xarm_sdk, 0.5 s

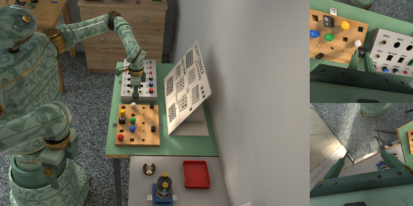R 424 -308 259, 0 0 -100, 0 100 0, 110. L 454 273 86, 0 1 -100, -28 96 1, 18. Base. Camera 763 -707 969, -15 72 -68, 96 26 5
right.set_servo_cartesian([424.5, -308.3, 259.3, 179.9, -0.1, 180.0])
right.set_gripper_position(850)
left.set_servo_cartesian([454.1, 272.6, 85.5, 179.5, 0.0, -163.8])
left.set_gripper_position(136)
base.move(0.0, 0.0, 0.0)

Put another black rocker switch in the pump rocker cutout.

right.set_servo_cartesian([424.4, -308.3, 259.4, 180.0, 0.0, 180.0])
left.set_servo_cartesian([431.2, 402.5, 85.1, 179.1, -0.1, -163.7])
left.set_gripper_position(0)
base.move(-0.1, 0.0, 0.0)
